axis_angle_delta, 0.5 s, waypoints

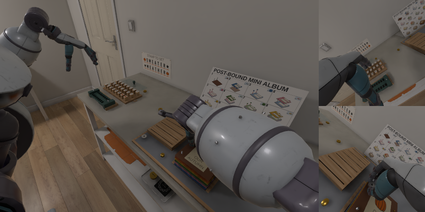R 677 -105 874, 2 2 -100, 96 28 2, 13, tips 21 41 152, 34 73 154, 8 75 154. L 490 526 1084, 0 0 -100, -100 0 0, 119, tips 21 14 152, 30 -130 154, 6 -130 154. Base. Camera 279 -374 1353, 53 65 -55, 76 -65 -3

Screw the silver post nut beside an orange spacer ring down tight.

right position: 0.0 0.0 -0.1; rotation: -0.01 0.00 -1.00 58.7; gripper: 0.0; thumb: 0.5 2.0 -0.6; index: -0.3 -1.2 -0.4; middle: 0.0 -1.0 -0.5
left position: 0.0 0.0 -0.1
base: 0.0 0.0 0.0
